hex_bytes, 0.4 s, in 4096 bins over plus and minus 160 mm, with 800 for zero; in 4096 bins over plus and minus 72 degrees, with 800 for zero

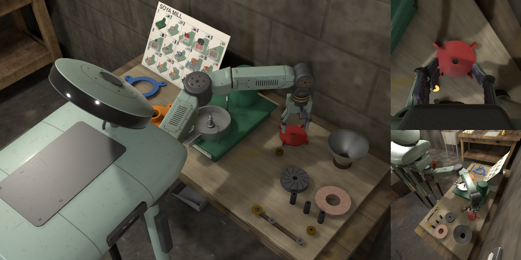R 319 1213 1165, -1 100 0, 100 1 1, 73. Base. Camera 1285, -4 72 69, 100 5 0

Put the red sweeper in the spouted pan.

80A80583F8027FD7F9052800800800
